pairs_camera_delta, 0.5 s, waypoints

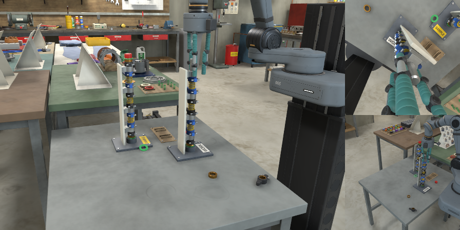R 87 -159 1049, 0 94 34, -98 7 -20, 38. Base. Camera 529, 1 -94 -34

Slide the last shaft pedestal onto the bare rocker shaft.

position x=-1 y=+0 z=+0 rotation rx=+0.1 ry=-0.1 rz=+0.1 grip=+11 | base forward=+0 left=+0 turn_left=+0.0
